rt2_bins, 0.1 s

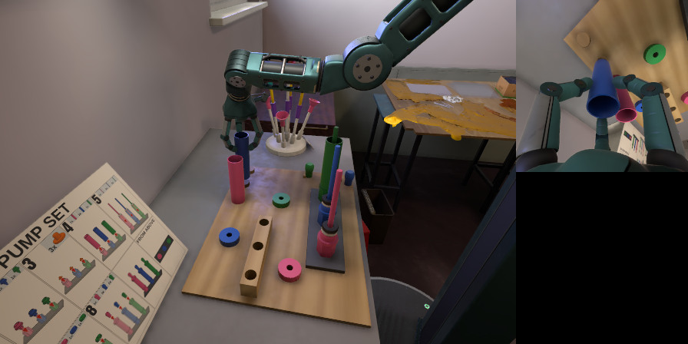R 583 103 158, 0 0 -100, -67 74 0, 35, tips 0 -24 151, 23 13 152, -23 13 151. Base. Camera 160 685 549, 44 -70 -56, -85 -52 -2

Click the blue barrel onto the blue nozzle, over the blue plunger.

0 127 129 144 128 127 137 220 128 130 126 125 126 124 130 126 125 128 128 128
